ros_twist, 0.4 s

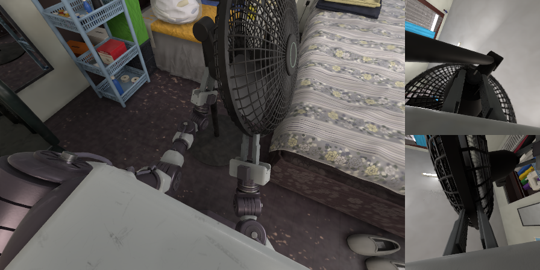R 420 20 714, 66 30 68, 8 88 -46, 20. L 625 234 731, 48 -3 88, -83 31 46, 29. Camera 118 30 1108, 50 24 -83, 43 -90 0

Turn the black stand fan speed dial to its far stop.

right_twist: {linear: {x: 0.000, y: 0.000, z: 0.000}, angular: {x: 0.00, y: 0.00, z: 0.00}}
right_gripper: {position: 0.000}
left_twist: {linear: {x: -0.001, y: 0.002, z: -0.001}, angular: {x: -0.02, y: -0.31, z: 0.17}}
left_gripper: {position: 0.000}
